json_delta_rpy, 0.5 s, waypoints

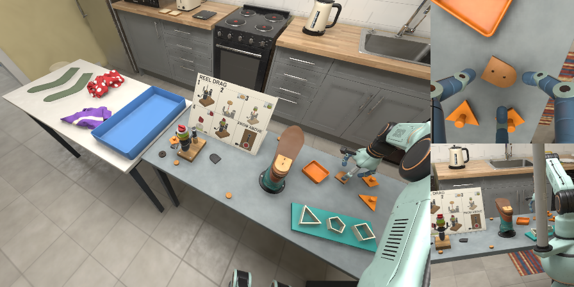R 570 -263 813, 0 0 -100, 79 -61 0, 71, tips 0 -50 147, 35 20 147, -34 19 146. Base. Camera 45 229 1517, 59 15 -79, 25 -97 0

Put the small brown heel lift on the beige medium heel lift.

{"arm": {"position": {"x": 3.6, "y": 3.4, "z": -40.8}, "rotation": {"roll": -0.3, "pitch": -0.8, "yaw": -0.5}, "thumb": {"thumb_x": 0.0, "thumb_y": -0.3, "thumb_z": 0.0}, "index": {"index_x": -1.3, "index_y": -0.3, "index_z": -0.3}, "middle": {"middle_x": -0.1, "middle_y": 1.0, "middle_z": 1.0}}}
